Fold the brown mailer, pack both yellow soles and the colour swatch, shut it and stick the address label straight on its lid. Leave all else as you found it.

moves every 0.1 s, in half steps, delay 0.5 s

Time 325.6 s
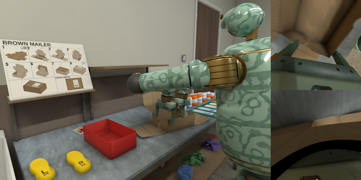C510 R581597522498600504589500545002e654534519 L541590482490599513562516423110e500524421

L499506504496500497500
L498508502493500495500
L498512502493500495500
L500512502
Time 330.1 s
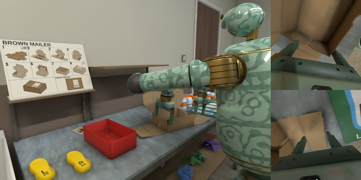C510 R616602531485599492589517543069e693535516 L540590483490599513558516420109e500524421

R446452477508500483500
R444466473508498483500
R453482478508498485471
R476504489505500491500
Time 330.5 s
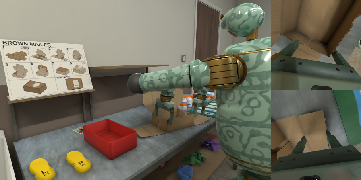C510 R614600530485599493589516542070e690534517 L540590483490599513558517420110e500524421

R502526502501500496462
R515544506
R513546506
R506532503
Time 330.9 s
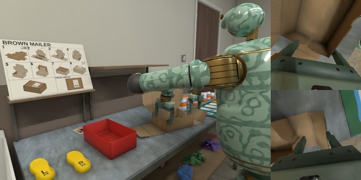C510 R603591525498600500590502544054e676530521 L540590483490599513558517420110e500524421

R502514502
hold
R498500500500500500497
R498500500500500500483
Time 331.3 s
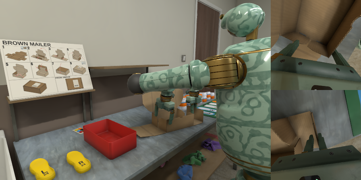C510 R604597525500600500590500544017e676533520 L540590483490599513558517420110e500524421

hold
hold
R500496502
R500490500
